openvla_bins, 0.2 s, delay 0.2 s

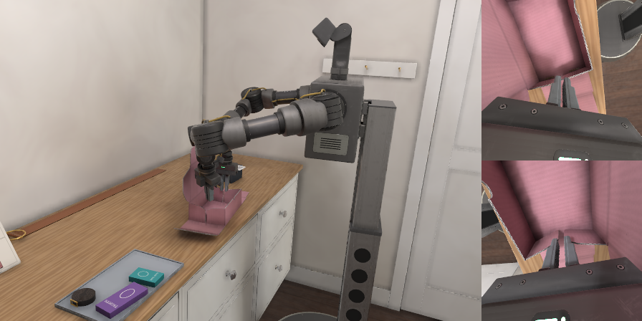R -75 126 1800, -4 96 27, -96 -11 25, 12. L -124 146 1577, 4 85 53, 66 38 -65, 6. Base. Camera 708, 4 -96 -28

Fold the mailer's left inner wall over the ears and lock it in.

128 128 128 128 128 128 30 120 139 104 126 151 144 18 128 128 128
